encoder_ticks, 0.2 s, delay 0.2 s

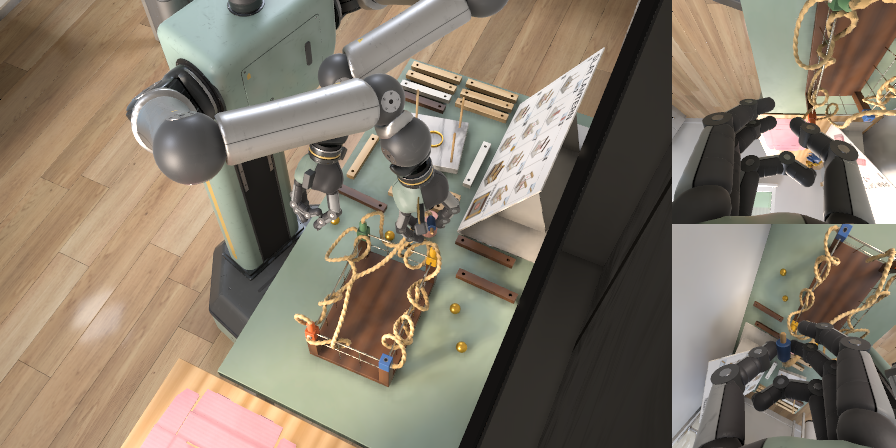R joints 132 20 -111 102 -66 28 -53, 537 -37 350, 17 13 -98, -66 -72 -21, 9, tips 0 -15 145, 23 24 147, 0 12 147, -23 -21 97. L joints 116 7 -97 130 -53 -1 48, 318 -131 241, 9 -42 -91, 98 20 0, 14, tips 0 16 145, 23 -19 146, 0 -16 146, -23 22 97. Torso joints 721. Base. Camera 928 -590 1442, -40 34 -85, 72 69 -6
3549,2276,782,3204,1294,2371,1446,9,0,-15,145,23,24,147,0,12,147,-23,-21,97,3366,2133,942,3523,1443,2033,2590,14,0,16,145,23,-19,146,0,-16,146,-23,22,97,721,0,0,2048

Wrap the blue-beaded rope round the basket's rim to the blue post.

3403,2464,747,3256,1377,2386,1520,0,0,-11,143,23,25,146,0,5,144,-23,-21,98,3366,2134,941,3517,1443,2036,2584,15,0,16,145,23,-19,147,0,-16,146,-23,22,98,721,0,0,2048
